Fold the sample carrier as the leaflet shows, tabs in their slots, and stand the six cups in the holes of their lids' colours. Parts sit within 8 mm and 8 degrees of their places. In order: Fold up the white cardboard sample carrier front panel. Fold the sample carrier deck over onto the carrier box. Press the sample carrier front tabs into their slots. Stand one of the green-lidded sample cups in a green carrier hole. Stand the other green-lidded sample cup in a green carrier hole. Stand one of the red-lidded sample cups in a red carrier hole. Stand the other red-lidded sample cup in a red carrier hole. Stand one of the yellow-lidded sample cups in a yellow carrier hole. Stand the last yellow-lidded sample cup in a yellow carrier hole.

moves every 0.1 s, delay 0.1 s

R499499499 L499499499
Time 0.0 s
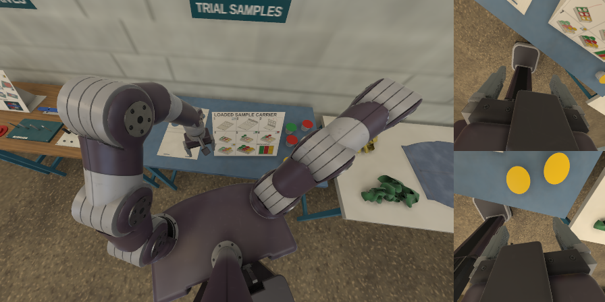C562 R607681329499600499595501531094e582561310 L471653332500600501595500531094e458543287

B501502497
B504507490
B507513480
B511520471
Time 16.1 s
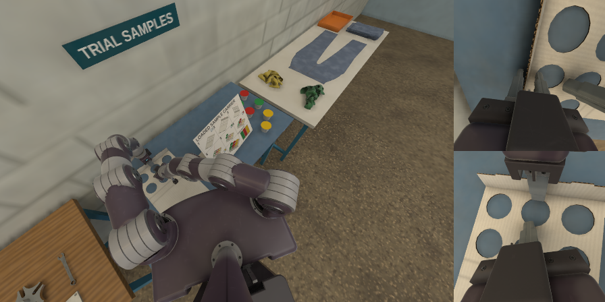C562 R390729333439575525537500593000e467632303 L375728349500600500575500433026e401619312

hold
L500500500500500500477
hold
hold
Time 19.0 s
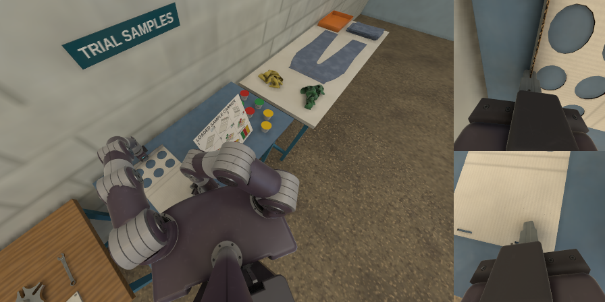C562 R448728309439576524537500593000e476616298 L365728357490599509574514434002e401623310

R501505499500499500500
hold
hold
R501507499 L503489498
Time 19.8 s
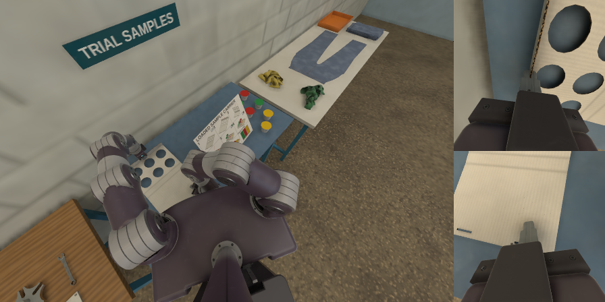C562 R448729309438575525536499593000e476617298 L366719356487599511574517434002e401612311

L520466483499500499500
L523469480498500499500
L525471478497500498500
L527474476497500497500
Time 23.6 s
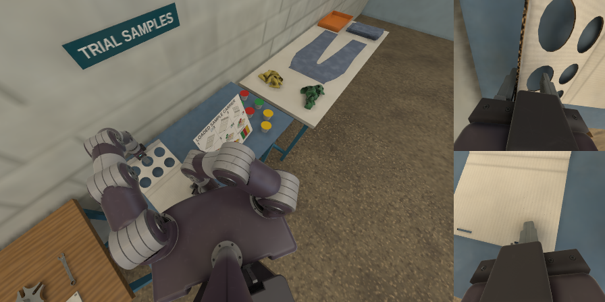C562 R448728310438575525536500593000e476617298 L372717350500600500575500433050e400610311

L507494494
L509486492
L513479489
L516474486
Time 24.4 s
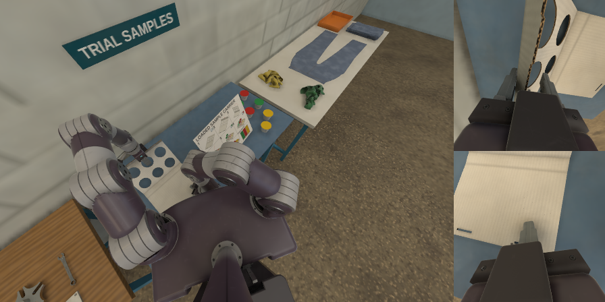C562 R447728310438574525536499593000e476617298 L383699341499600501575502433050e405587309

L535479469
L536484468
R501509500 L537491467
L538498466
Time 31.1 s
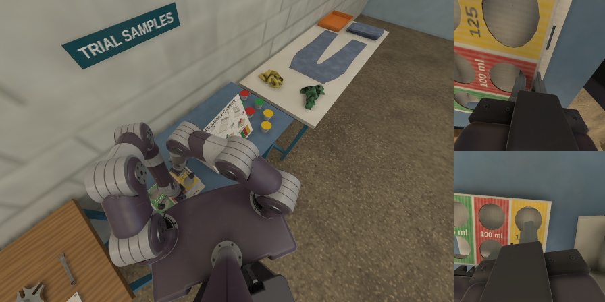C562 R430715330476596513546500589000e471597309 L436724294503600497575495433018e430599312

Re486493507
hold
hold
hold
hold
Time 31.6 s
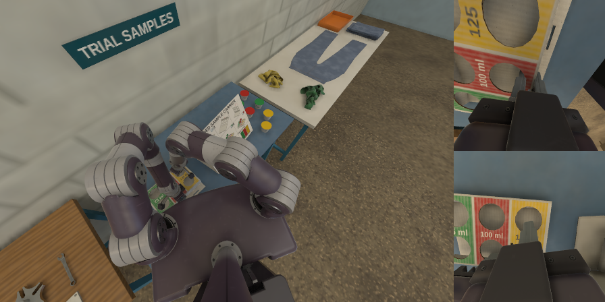C562 R430715330476596513546500589000e470596309 L436724294503600496575495434018e430599312

hold
R501506498500500500500
R500513497
R499516498499499501500
R498515499
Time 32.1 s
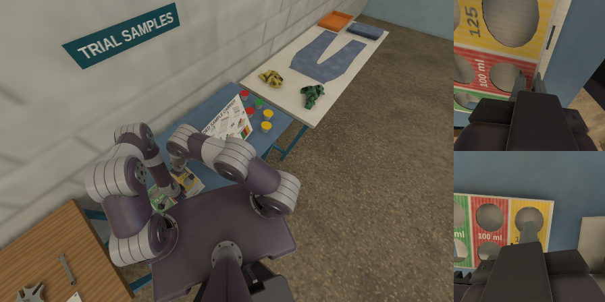C562 R429720330476596512546500589000e469601310 L436724294503600496575495434018e430599312

R498514501
R498514501498500501500
R498513501498500502500
R498512501
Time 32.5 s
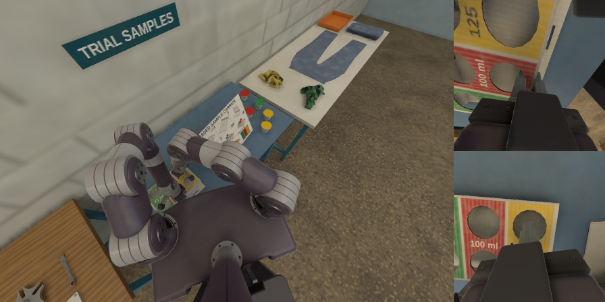C562 R428726330476596512546501589000e468605310 L436724294503600496575495434018e430599312

R499509501
R499505500e518518495 Le499501501
R500504500
R501504500
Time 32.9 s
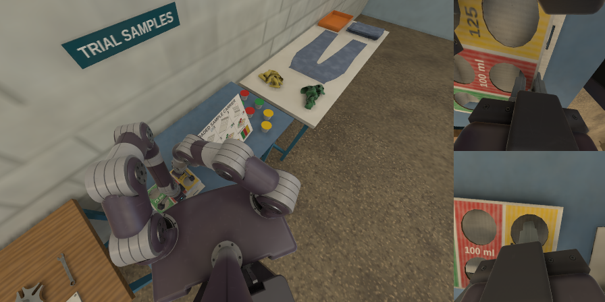C562 R427729331474596510546503589000e472612309 L436723294503600497575495434018e430599312

R501505499 L503500498500500500500
R500506499500500501500 L505500496
R500506499503500506500 L506501495
R500505499506500512500 L507502494
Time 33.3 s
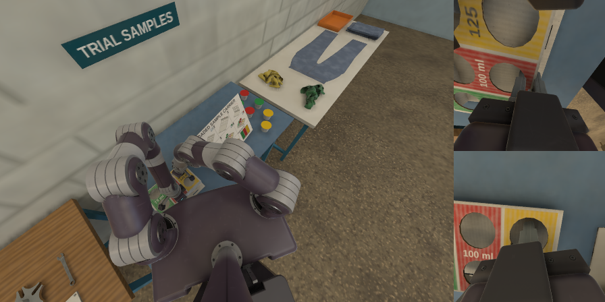C562 R427729331470595512546503589000e475614308 L437723293502600497575496434018e431599313

R501505499507501513500 L508503492
R502505499505501511500 L509503492500501499500
R503505499503500506500 L506502493499501499500
Re504506498 L503501496
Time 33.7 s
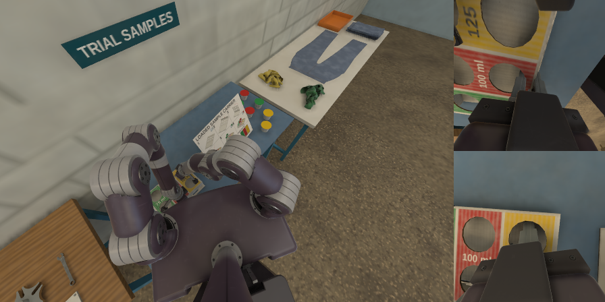C562 R427728331456588519546504589000e489622301 L439724291502600499575498434018e434601314

hold
R502506500
Re495501503
hold
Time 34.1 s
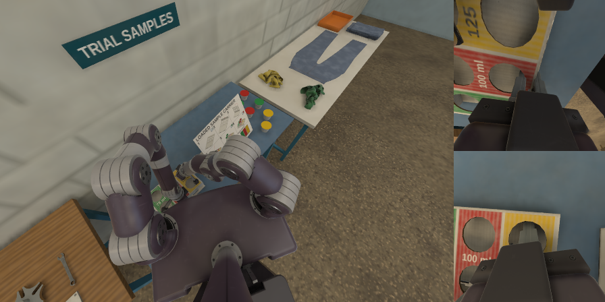C562 R427729331455587519545503589000e489623301 L439725291502600498575498434018e434602314

hold
Re497502502
hold
hold
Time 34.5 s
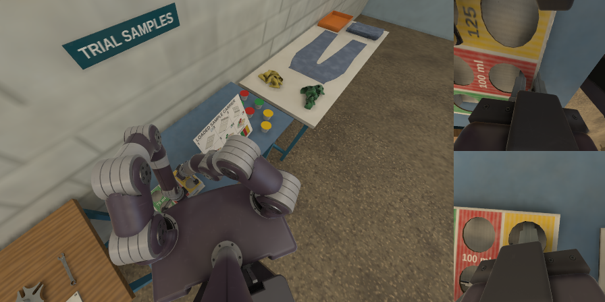C562 R427729331456587519545503589000e489623301 L439725291502600498575497434018e434602314

Re496502502
hold
Re495502502
Re494502503
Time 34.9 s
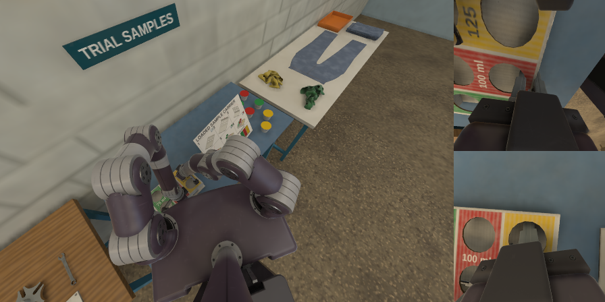C562 R427730331455587519546504589000e488622302 L439726291502600498575497434018e434603314

hold
hold
R502506500501500502500e507510496 L503501496
R503506500503501505500e512513494 L505502494
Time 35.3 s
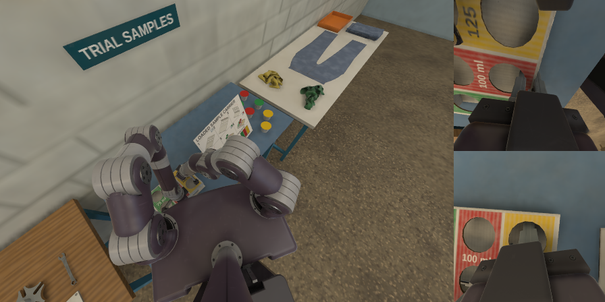C562 R427730331455587520545503589000e487622302 L439726291502600498575497434018e434603314

R503505499503501504500 L505502494
L504502495
hold
hold
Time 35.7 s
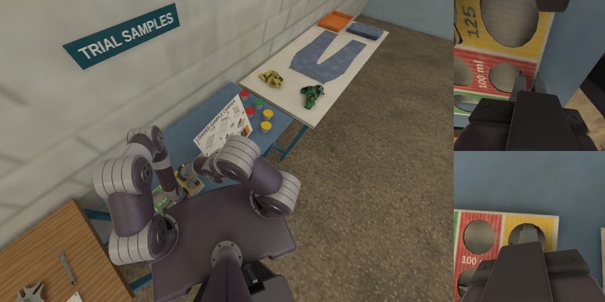C562 R427729331450584523546503589000e491624299 L441726290502600498575498434018e436604314

hold
L502501497
L502502497
hold
L501502498
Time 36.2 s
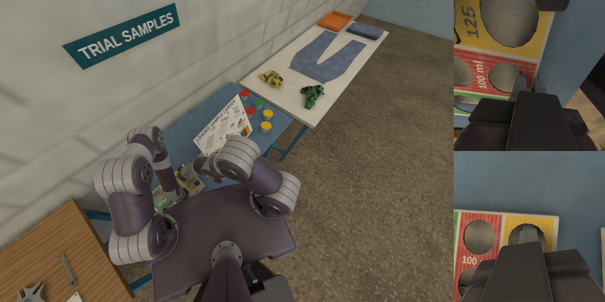C562 R427729331450584523546503589000e491624299 L441727290502600499575498434018e436604314

hold
L500502499
L499502500
L498502500
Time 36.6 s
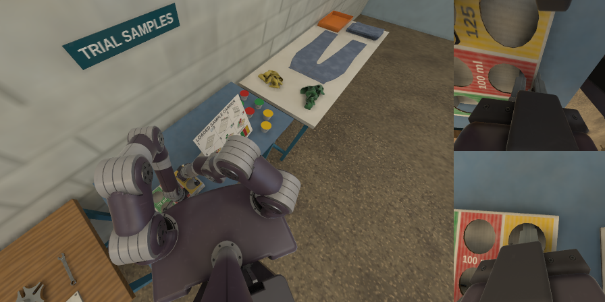C562 R427729331450584523546503589000e491624299 L440727291502600499575498434018e435604314

L499502500
L499502500
L498503501
L498503501
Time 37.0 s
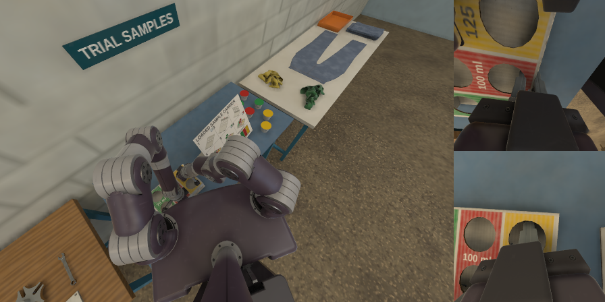C562 R427729331450584523546503589000e491625299 L439727291502600498575497434018e434604314

L498502501
L497502502
hold
R503506499
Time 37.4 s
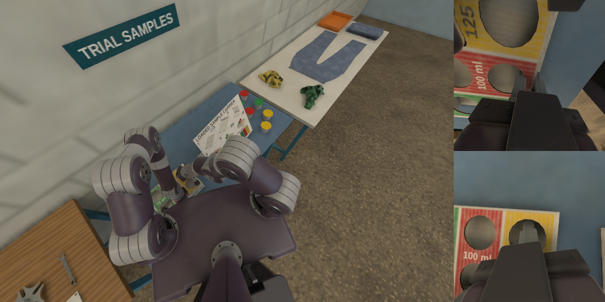C562 R426729331450584523546503589000e491625300 L438728292502600498575497434018e432604314

R503506499499500499500
hold
hold
L500500500500500500500
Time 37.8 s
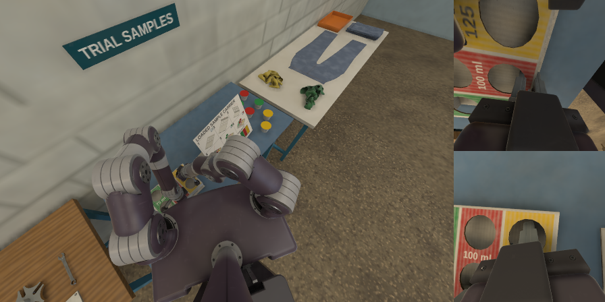C562 R426729331450583523546503589000e491624300 L438728292502600498575497433018e432604314

hold
hold
hold
L500500501500500500524
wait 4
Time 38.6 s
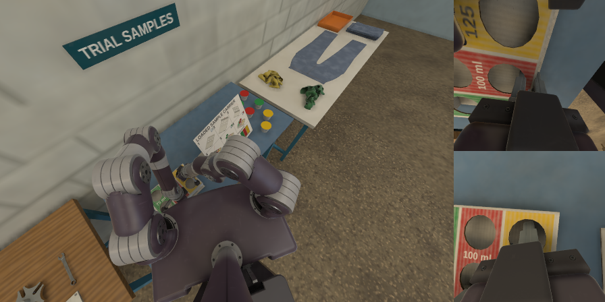C562 R427729331450583523546503589000e491624300 L438728292502600498575497433018e433604314

hold
hold
hold
L500496499
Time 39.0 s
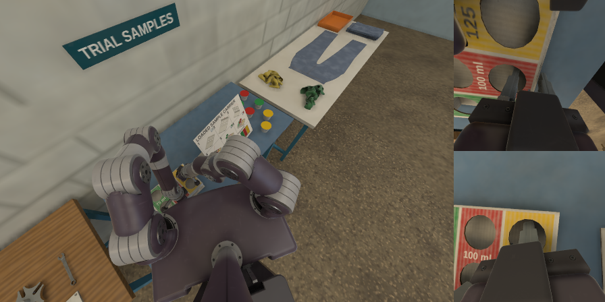C562 R427729331450583523546503589000e491624300 L438728292502600498575497433042e433604314

L499484501
R505503498 L498471502
R511493495 L496461502501500502500
R517481492 L491457498502499502500
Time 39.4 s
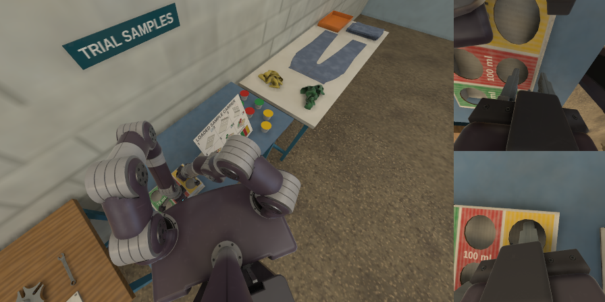C562 R429728330451584522546503589000e493622298 L437716292501600499575498433042e433592311

R519468491500499500500 L480465489501494502500
R522464490499499499500 L468478481500489501500
R518467490497500496500 L460489478500486500500
R513473491495500492500 L456495477500485500500
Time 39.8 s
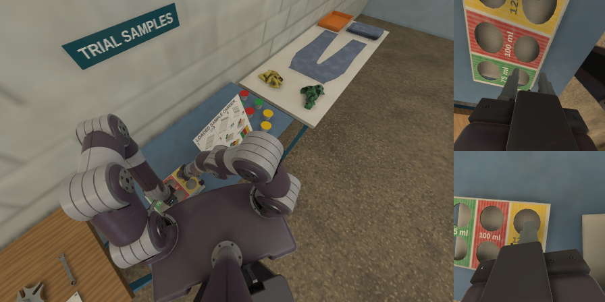C562 R437714327452585521546504589000e495605298 L424706286501600501583500444042e414581301

R507479495494500489500 L456498476499486501500
R505484498493500487500 L456498476499486501500
R504487498493500488500 L456497476499486501500
R505490497494500491500 L456497476499485501500
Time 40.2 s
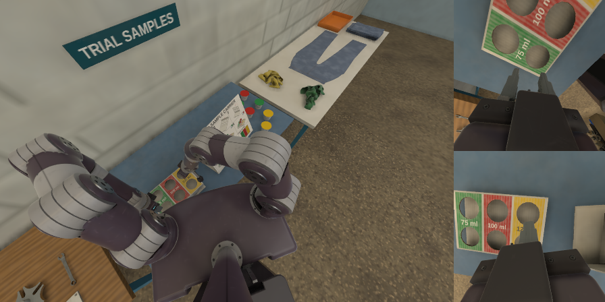C562 R439706325466593513546505589000e484589304 L405705275501600500593499463042e395579281

R505494498497500495500 L457497476499485501500
L456497476499486501500
L456497476499486501500
L457497476499486501500
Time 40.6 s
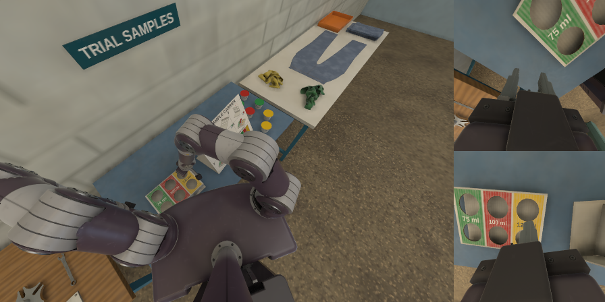C562 R440705325470595510546505588000e481586307 L388704266501600500598499481042e388577268

R501500499 L458497478500486501500
L460498479500487501500
L468498482500490501500
L477498486500492501500
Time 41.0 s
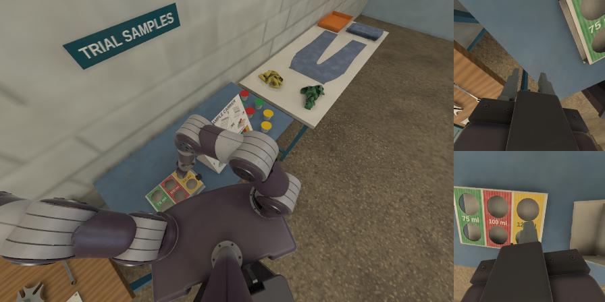C562 R440705325470595510546505589000e480586307 L370703257500600500600500500042e383577256

L489499492
L497499497
hold
hold
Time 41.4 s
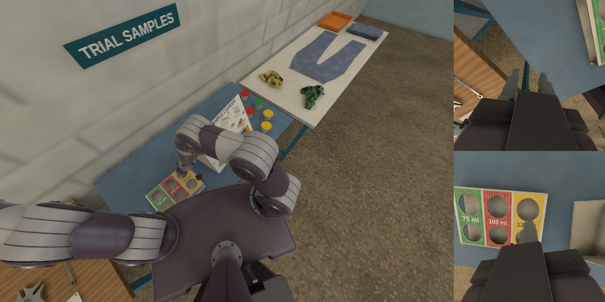C562 R440705325470595510546505588000e481586307 L365703254500600500600500505042e381577252

hold
hold
hold
L502499499
hold
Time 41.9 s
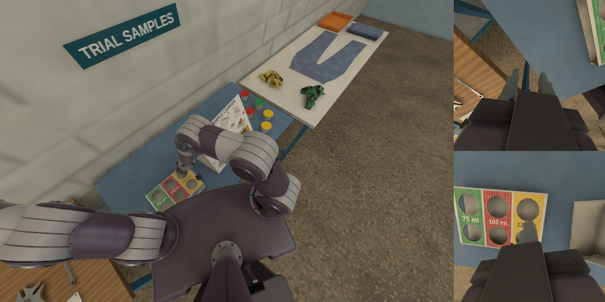C562 R440705325471595510546505589000e481586307 L365703254500600500600500505042e381577252

hold
hold
B502498504
B506494513
B511489525
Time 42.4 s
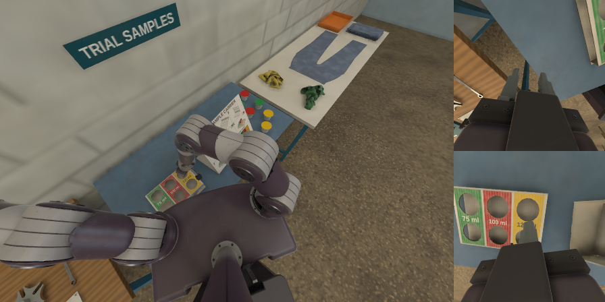C562 R440705325471595510546505589000e481586308 L365703254500600500600500505042e382577253

B517484538
L502498502 B523478550
B527474559
B531472566
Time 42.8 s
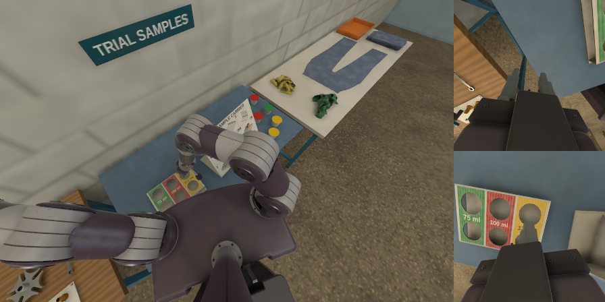C562 R440705326470595510546505588000e481586309 L366703254500600500600500505042e383577252

B534470571
B535468575
B535468575
B535469574
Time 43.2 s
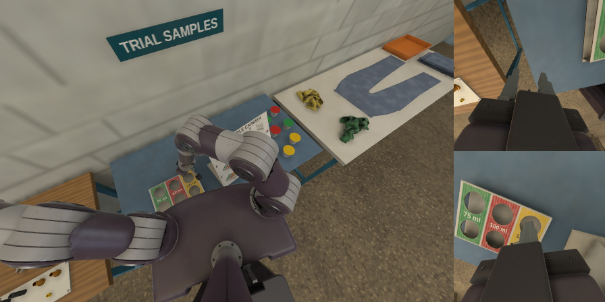C562 R440705325470595510546505589000e480586309 L365703254500600500600500505042e382577251

B533471570
B529473564
B525477554
B520481544
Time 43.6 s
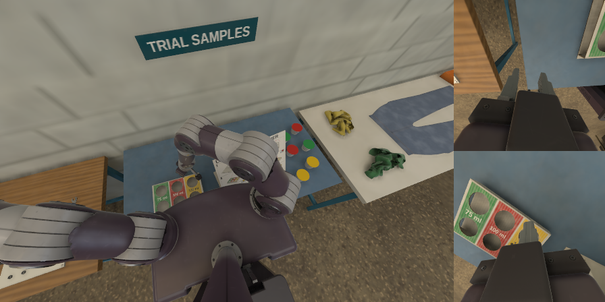C562 R440705325470595510546505589000e480586306 L365702253500600500600500505042e380577251

B515486533
B509491521
hold
hold
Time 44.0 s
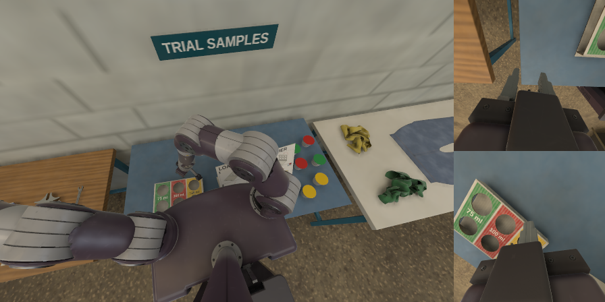C562 R440705324471595510546505589000e480586306 L365703253500600500600500505042e381577251

B500500500
hold
Re503502498 Le499500501
Re505503497 Le499500500
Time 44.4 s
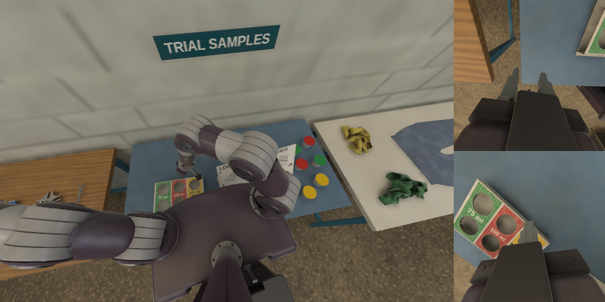C562 R440705325471595510546505589000e481586307 L365703254500600500600500505042e381577253

Re506504496 Le499501500
Re502502497
Re502501497
Re502501497
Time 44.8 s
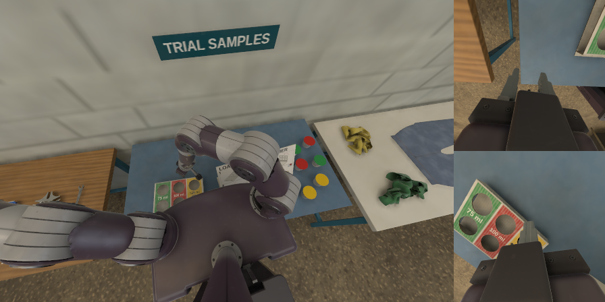C562 R440705325470595510546505589000e481586307 L365703254500600500600500505042e381577252

Re502501497
Re502501497
Re502501497
Re515509491
Re518510490
Re520512488
R503499503500500499540e501500501
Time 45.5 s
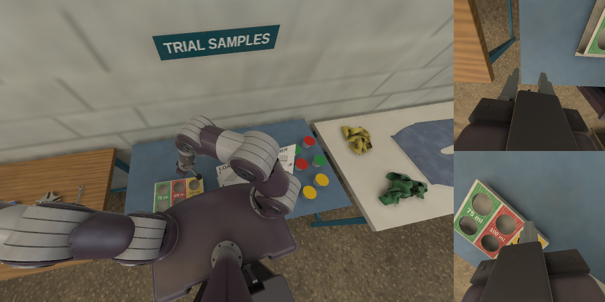C562 R440705325470595510546505589000e481586307 L365703254500600500600500505042e381577252

R510498515499502495540e512505504
R517497528498504492540
R523495540495505488540e497494531 Le501501500
R531496546494506485540
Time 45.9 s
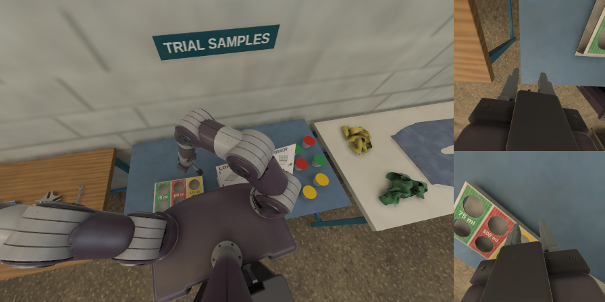C562 R444704334477597509550503587068e479583315 L365703254500600500600500505042e381577252

R541496553492508482526
R558498559492509478500
R573497562496508479500
R573497554500505486500
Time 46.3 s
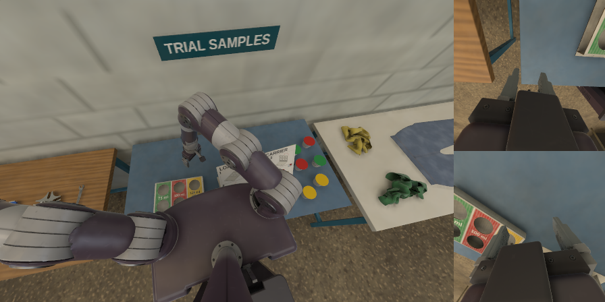C562 R460703352497600500557502582094e485583330 L366703254500600500600500505042e382578252

R557497531
R550497518
R550498515
R550499515
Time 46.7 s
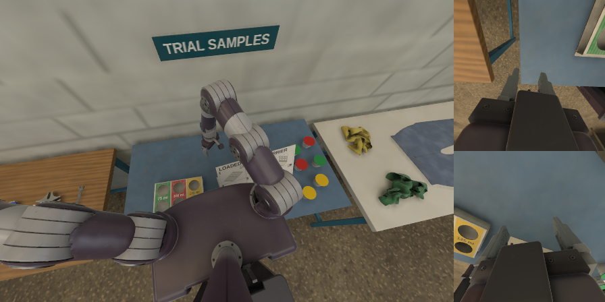C562 R483703362500600500558500582094e497581340 L365703253500600500600500505042e381578252

R551498516
R552498517
R553499516
R553499516
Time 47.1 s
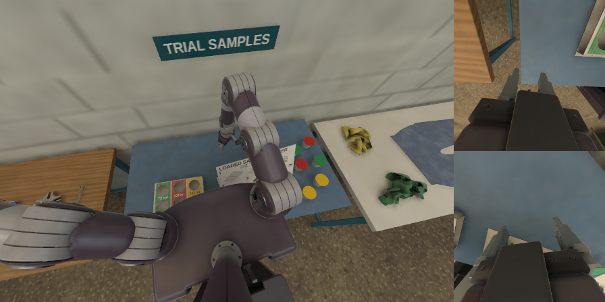C562 R502703368500600499558501582094e509580345 L365703254500600500600500505042e381578252

R552498516
R552498516
R552498515
R552498516
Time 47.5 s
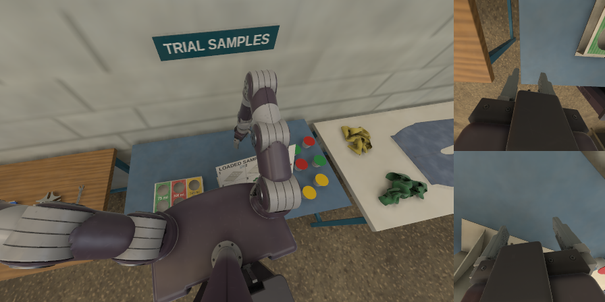C562 R526703376499600499558501582094e530581350 L365703254500600500600500505042e381578252

R552498517
R553498516
R553499516
R552499516
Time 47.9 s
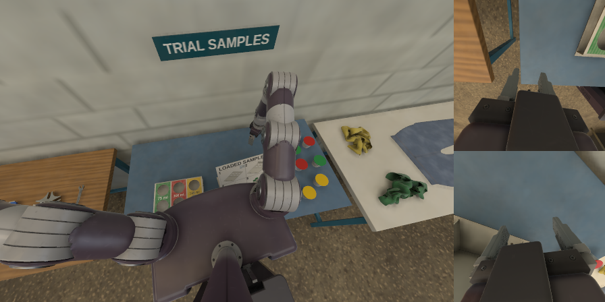C562 R548703383499600499558501582094e545584351 L365703253500600500600500505042e381578252

R552498516
R552498516
R552498514
R553498511
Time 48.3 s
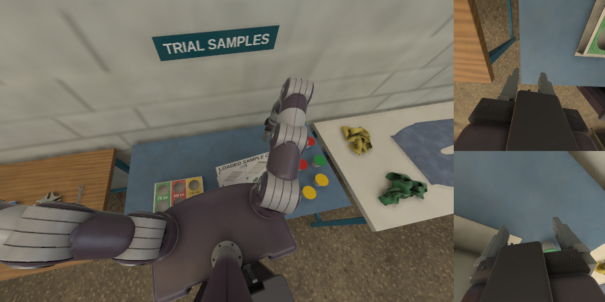C562 R571703389499600499558501582094e559590350 L365703253500600500600500505042e380578252

R553499503
R552500494
R549501484
R545502474
